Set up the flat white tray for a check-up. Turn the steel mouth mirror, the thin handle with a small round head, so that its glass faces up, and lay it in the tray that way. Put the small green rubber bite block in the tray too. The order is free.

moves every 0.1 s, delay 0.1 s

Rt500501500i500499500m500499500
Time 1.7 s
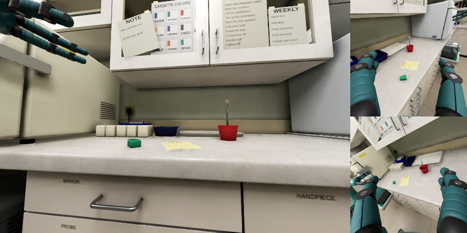C496 R586440281452521585584540537126t500425646i512574647m488574647e640494210 L448459306584514553551513415126t500575645i512426647m488426647e373518254

R498502504t500509500i500491500m500491500
R496506511501500502500t500512500i500488500m500488500
R492513522503500503500t500511500i500489500m500489500
R489519533504501505500t500508499i500490499m500490499
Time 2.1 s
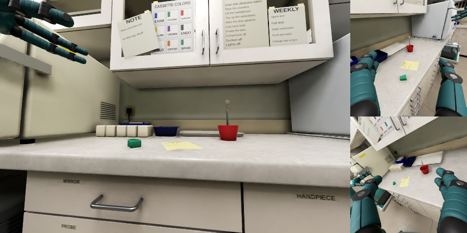C496 R583444288452517586583542538106t500438646i512561647m488561647e640496210 L448459306584514553551513415126t500575645i512426647m488426647e373518254

R486523541505501506500t500506500i500489500m500489500
R484525545506501507500t500506500i500489500m500489500
R484526546506502507500t500506500i500488500m500488500
R484526545506502507500t500507500i500489500m500489500
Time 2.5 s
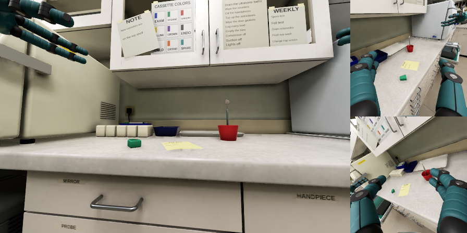C496 R578453305453507588580546539088t500444646i512549647m488549647e639500211 L448459306584514553551513415126t500575645i512426647m488426647e373517254

R484526545505502505500t500508500i500489500m500489500
R484525544504502503500t500508500i500488500m500488500
R485524541502504499500t500509500i500488500m500488500e497502535
R486523539499507493500t500509500i500488500m500488500e496500541
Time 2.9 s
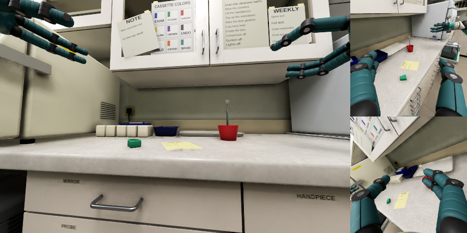C496 R570464324455501589579547539065t500453646i512535647m488535647e639500222 L448459306584514553552513415126t500575645i512426647m488426647e373517254

R487523538496510489500t500509500i500488500m500488500
R488521536494511486500t500511500i500488500m500488500
R489521536493511485500t500512500i500494500m500494500
R489521536493511485500t500512500i500495500m500495500
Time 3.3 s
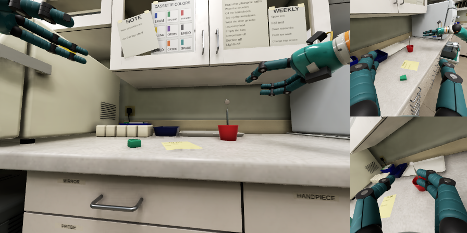C496 R564475340470515594591533524040t500466646i512523647m488523647e635496242 L448459306584514553552513415126t500575645i512426647m488426647e373517254

R488522536494511485500t500513500
R487521535494511485500t500504499i500495499m500495499
R487521534494511486500t500511496i500490497m500490497
R487520533494510487500t500504499i500498499m500498499
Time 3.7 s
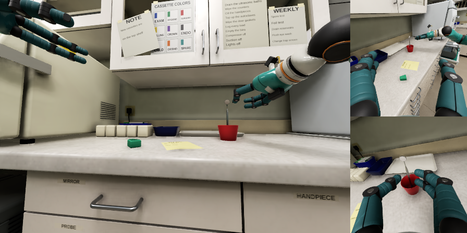C496 R559485355490528595599513507024t500477645i512517646m488517646e624497263 L448459306584514553552513415126t500575645i512426647m488426647e373517254

R489516527495508489500t500509498i500496499m500496499
R492511518496506492500t500499502i500505502m500505502
R496506509498503495500
R499502503499501498500
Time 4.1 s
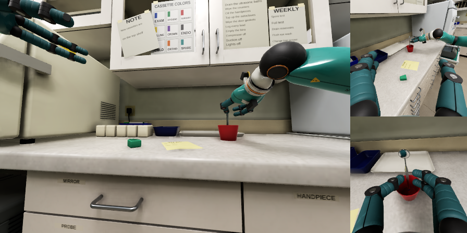C497 R556490364502534594600500498021t500480645i512519647m488519647e615498274 L448459306584514553551513415126t500575645i512426647m488426647e373517254

Ri500502500m500502500
R500500500t500499500
Rt500501500i500499500m500499500
R500501501t500501500i500499500m500499500
R501503503
R501505506
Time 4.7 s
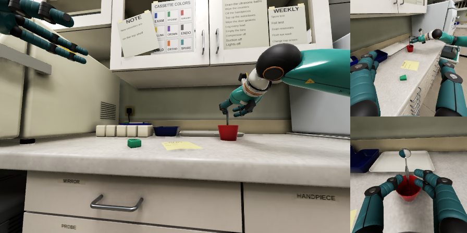C496 R556490364502534594600500497022t500480645i512519647m488519647e614498274 L448459306584514553551513415126t500575645i512426647m488426647e373518254

R500507509
R500508511
R500509511
R500507509
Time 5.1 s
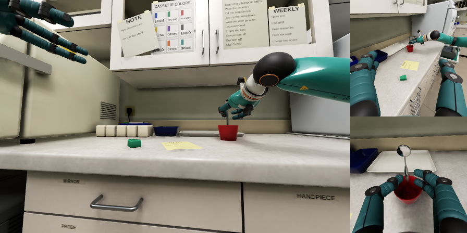C496 R556494368502535594600500497021t500480645i512519647m488519647e613499275 L448459306584514553551513415126t500575645i512426647m488426647e373518254

R501505506
R500503503
hold
hold
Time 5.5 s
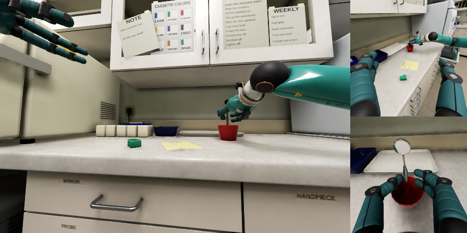C496 R556496370502534594600500498021t500480645i512519647m488519647e612500275 L448459306584514553551513415126t500575645i512426647m488426647e373518254

Rt500505500i500495500m500495500
hold
Rt500505500i500495500m500495500
Rt500505500i500494500m500494500
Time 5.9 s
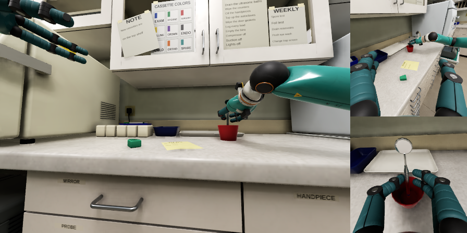C496 R556496370502534594600500498011t500486645i512514647m488514647e612500275 L448459306584514553551513415126t500575645i512426647m488426647e373518254

Rt500505500i500495500m500495500
Rt500505500i500494500m500494500
Rt500505500i500494500m500497500
Rt500499500i500494500m500499500
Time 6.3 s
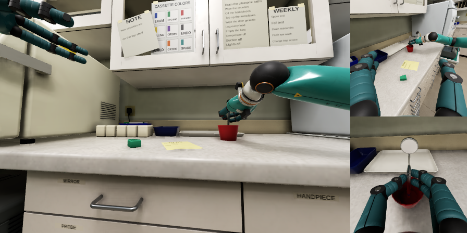C496 R556496370502534594600500497004t500489646i512509647m488511648e612500275 L448459306584514553551513415126t500575645i512426647m488426647e373518254

Rt500503498i500498499m500496498
Rt500504498m500495498
R500499501t500506498m500495498
R500494500i500499499
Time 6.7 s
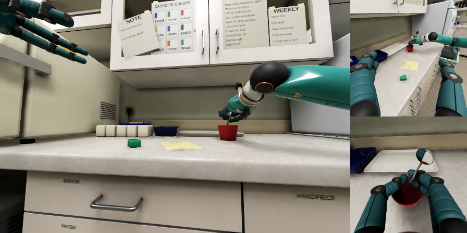C496 R556495371502535594600500497000t500493644i512506646m488507646e612500275 L448459306584514553551513415126t500575645i512426647m488426647e373518254

R500488500
R500479500
R500473500
R500471500
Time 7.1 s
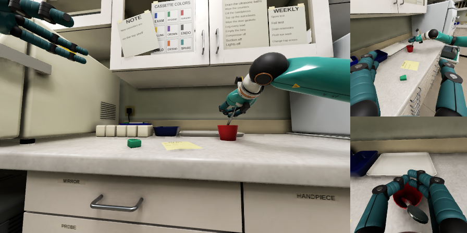C496 R556487371502534594600500497000t500494644i512506646m488506646e612496277 L448459306584514553551513415126t500575645i512426647m488426647e373518254

R500473500
R500479500
R500486500
R500493500
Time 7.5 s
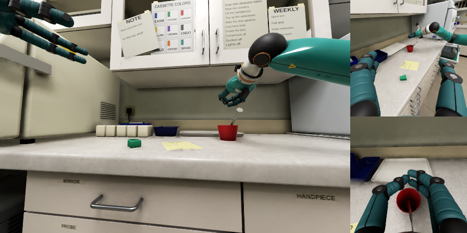C496 R556478371502534594600500498000t500494644i512506646m488506646e611491279 L448459306584514553551513415126t500575645i512426647m488426647e373518254

hold
hold
R501501500501500500500
R502501499502498500500t500498500i500501500m500501500
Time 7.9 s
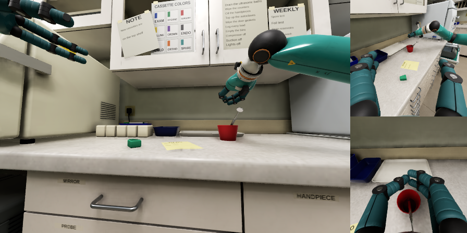C496 R556477371502534594600500498000t500494644i512506646m488506646e611490279 L448459306584514553551513415126t500575645i512426647m488426647e373518254

R504501499503495498500t500492501i500507501m500507501
R507500499505491496500t500487501i500513501m500513501
R509501498507488495500t500487501i500513501m500513501
R510501497508486494500
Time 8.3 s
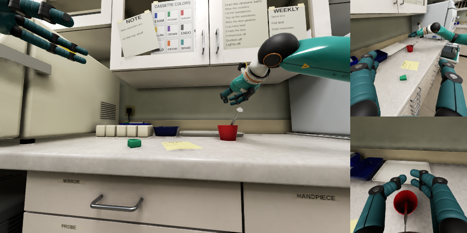C496 R559478370492527596599495509016t500483645i512516647m488516647e618492273 L448459306584514553551513415126t500575645i512426647m488426647e373518254

R511501497509486493500
R512501497510485493500
R512501497509485494500
R512501498509485494500
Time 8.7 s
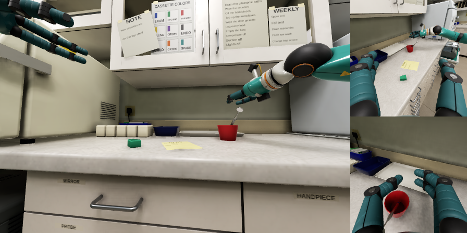C496 R564478369471515595593481531024t500479645i512520647m488520647e627491261 L448459306584514553551513415126t500575645i512426647m488426647e373518254

R511501498509485493500
R511501498509485493500
R511500498509486494500
R509500498507489495500
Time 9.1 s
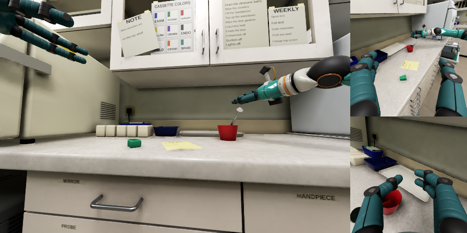C496 R568478368453506588582467546025t500479645i512520647m488520647e633483252 L448459306584514553551513415126t500575645i512426647m488426647e373518254

R506500499505492497500
R505500500504493498500
R505500500504494497500
R508499500505493497500e496466500 Le500501500
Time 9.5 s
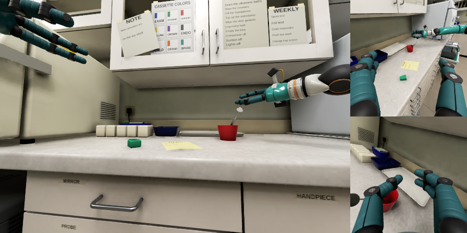C496 R570478368445503584576461551025t500479645i512520647m488520647e633469250 L448459306584514553551513415126t500575645i512426647m488426647e373518254

R510501499506490496500e494472503
R510503497508487494500e495482503
R505510494507486494500
R500514492507487496500
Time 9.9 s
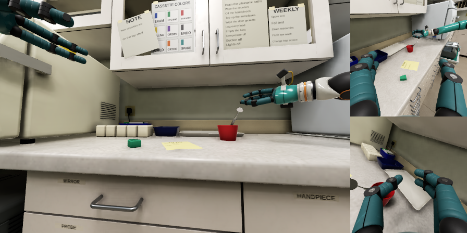C496 R573479366431499573563449559025t500479645i512520647m488520647e631462252 L448459306584514553551513415126t500575645i512426647m488426647e373518254

R495519489506488498500
R490522487506488499500
R489523486506488500500
R489524487506489500500
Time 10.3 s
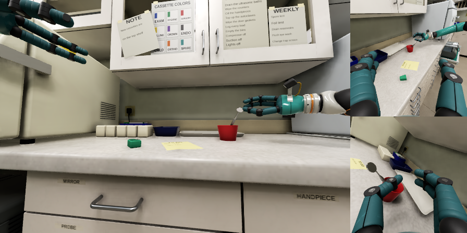C496 R569489359418494557549442565025t500479645i512520647m488520647e630467256 L448459306584514553551513415126t500575645i512426647m488426647e373518254

R489523487505489499500
R491519489504490499500
R494514492503493500500
R496509495502496500500
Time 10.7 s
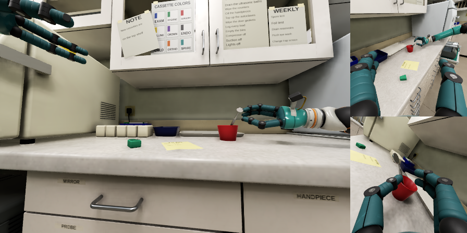C496 R565497354412491546541438567025t500479645i512520647m488520647e629472259 L448459306584514553551513415126t500575645i512426647m488426647e373518254

hold
hold
hold
R498502500
R496504500501500500500
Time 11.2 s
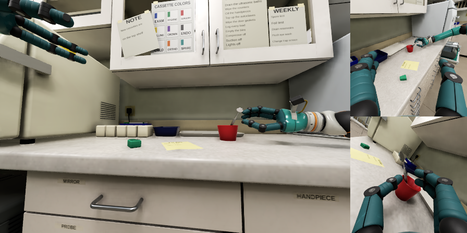C496 R565497354411491545540437567025t500479645i512520647m488520647e629472260 L448459306584514553551513415126t500575645i512426647m488426647e373518254

R493506500
R491508501i500499500m500499500
R490507502501500501500t500503499i500497499m500497499
R490504503t500502500i500498500m500498500
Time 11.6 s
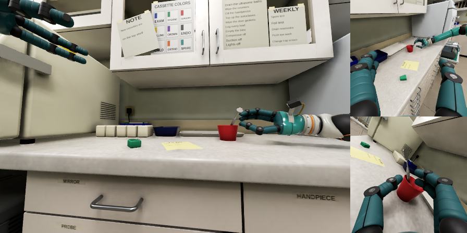C496 R562500354411491545540437566024t500479645i512520647m488520647e628475261 L448459306584514553551513415126t500575645i512426647m488426647e373518254

R490501505t500503499i500497499m500497499
R490500505
R493499504t500500501i500501500m500501500
R495499503t500499501m500501501
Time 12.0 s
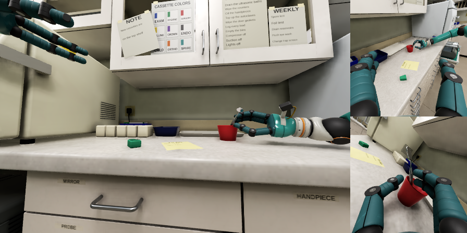C496 R557501356411490545541437566018t500482645i512517646m488517646e626476264 L448459306584514553551513415126t500575645i512426647m488426647e373518254

hold
hold
Rt500504500i500496500m500496500
Rt500505500m500494500
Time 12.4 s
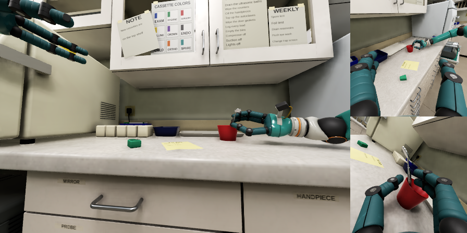C496 R556501357411490545541437566020t500481646i512518646m488518647e626476264 L448459306584514553551513415126t500575645i512426647m488426647e373518254

Rt500505500i500495500m500494500
Rt500505500i500495500m500494500
Rt500505500i500495500m500494500
Rt500505500i500495500m500494499
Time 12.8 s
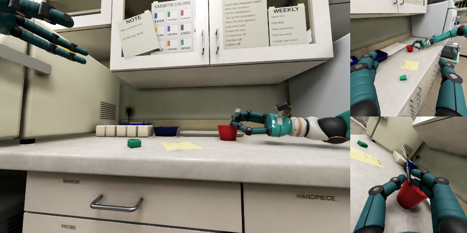C496 R556501357411490545541437566005t500489646i512511647m488510647e626476264 L448459306584514553551513415126t500575645i512426647m488426647e373518254

Rt500505500i500495500m500494499
Rt500505500i500495500m500495500
Rt500504500i500495500
Rt500502499i500498499m500498499
